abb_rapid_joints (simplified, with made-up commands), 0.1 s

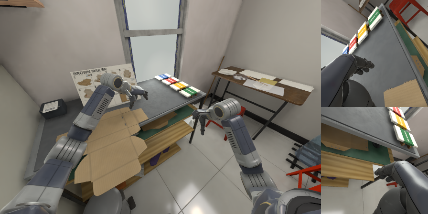R joints 49 48 -46 107 34 -98 17, 512 -271 894, 0 0 -100, 100 0 0, 96, tips 15 -12 123, 21 106 124, 4 106 125, -13 107 122, -28 104 102. L joints 14 73 -43 66 52 -77 -24, 666 62 968, 26 8 -96, -60 79 -10, 96, tips 15 12 123, 21 -106 124, 4 -106 125, -13 -107 122, -28 -104 102. Torso joints 479. Base. Camera 120 -10 1352, 78 -9 -62, -11 -99 0
T_ROB_R: MoveAbsJ [49.0,47.7,-46.1,107.0,33.8,-98.3,16.5], v10, fine, tool0;
T_ROB_R: g_MoveTo 96.0;
T_ROB_R: Set_thumb [14.9,-12.0,123.1];
T_ROB_R: Set_index [21.1,105.6,124.2];
T_ROB_R: Set_middle [3.9,106.3,125.3];
T_ROB_R: Set_ring [-12.6,106.7,121.6];
T_ROB_R: Set_little [-28.2,104.4,102.2];
T_ROB_L: MoveAbsJ [14.3,72.6,-43.1,66.5,51.7,-76.5,-23.9], v10, fine, tool0;
T_ROB_L: g_MoveTo 96.0;
T_ROB_L: Set_thumb [15.1,12.0,123.1];
T_ROB_L: Set_index [21.1,-105.7,124.2];
T_ROB_L: Set_middle [4.0,-106.2,125.3];
T_ROB_L: Set_ring [-12.5,-106.9,121.5];
T_ROB_L: Set_little [-28.1,-104.4,102.2];
Set_torso [478.6];
Set_base [0.0,0.0,0.0];

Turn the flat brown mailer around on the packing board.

T_ROB_L: MoveAbsJ [21.1,76.1,-51.7,64.1,64.2,-77.4,-27.6], v400, fine, tool0;
